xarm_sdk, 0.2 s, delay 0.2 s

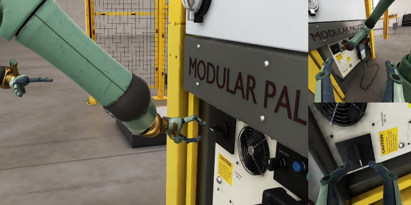R 528 -325 661, 66 -72 -22, 0 29 -96, 29, tips 0 -20 97, 0 20 97. L 377 100 764, -15 -99 -7, -96 16 -25, 83, tips 0 50 96, 0 -49 97. Camera -283 -617 962, 85 45 -25, 47 -88 0
right.set_servo_cartesian([528.0, -325.2, 661.5, -102.8, 10.8, -139.7])
right.set_gripper_position(295)
right.move_thumb(0.0, -20.0, 96.6)
right.move_index(0.0, 19.8, 96.6)
left.set_servo_cartesian([377.4, 100.0, 763.9, -105.8, -75.2, -173.3])
left.set_gripper_position(850)
left.move_thumb(0.0, 49.7, 96.4)
left.move_index(0.0, -49.4, 96.7)

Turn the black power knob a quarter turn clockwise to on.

right.set_servo_cartesian([540.6, -334.6, 659.7, -99.3, 9.8, -137.7])
right.move_thumb(0.0, -19.5, 96.1)
right.move_index(0.0, 19.9, 97.2)
left.set_servo_cartesian([377.3, 99.7, 763.9, -105.9, -75.2, -173.2])
